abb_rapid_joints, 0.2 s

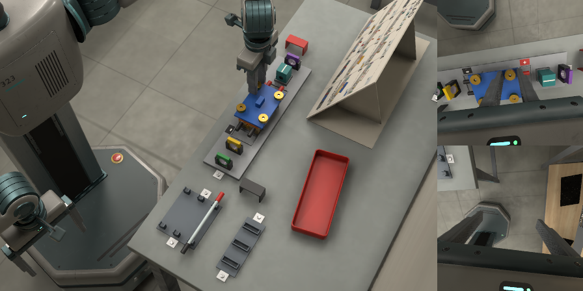R joints 96 50 -80 133 -77 98 -96, 436 -221 1024, 0 0 -100, 0 -100 0, 128. L joints 106 81 -103 126 93 -90 56, 431 445 955, 0 0 -100, -20 98 0, 33. Torso joints 678. Base. Camera 1054 -260 2198, -39 34 -86, 72 69 -5
T_ROB_R: MoveAbsJ [96.3,50.3,-80.4,132.9,-77.1,97.8,-96.1], vmax, fine, tool0;
T_ROB_R: g_MoveTo 128.0;
T_ROB_L: MoveAbsJ [105.5,81.2,-103.4,126.0,93.2,-90.2,56.3], vmax, fine, tool0;
T_ROB_L: g_MoveTo 33.5;
Set_torso [677.9];
Set_base [0.0,0.0,0.0];

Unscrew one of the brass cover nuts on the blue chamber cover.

T_ROB_R: MoveAbsJ [96.4,50.3,-80.3,132.9,-77.0,97.8,-96.1], vmax, fine, tool0;
T_ROB_L: MoveAbsJ [105.2,81.2,-103.0,126.4,92.7,-90.3,18.7], vmax, fine, tool0;
Set_base [-0.1,0.1,0.0];
